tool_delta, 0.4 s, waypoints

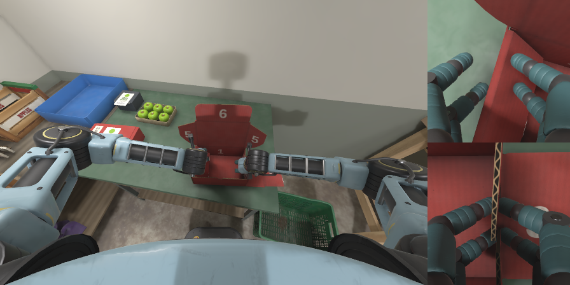R 143 620 290, 0 94 34, 100 1 -4, 0, tips 19 -8 128, 19 5 127, -19 7 127, -19 -6 126. L -81 555 315, -12 83 54, 97 -1 23, 38, tips 19 20 131, 19 -34 133, -19 -19 132, -19 25 132. Base. Head 0 55. Camera 640, 0 82 57, 100 0 0

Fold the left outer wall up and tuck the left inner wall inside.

R497501509500502500500t500515491i500476483m500475483r500525484 L498501507498485505487t500501500i500513498m500501499r500499500 B500500500
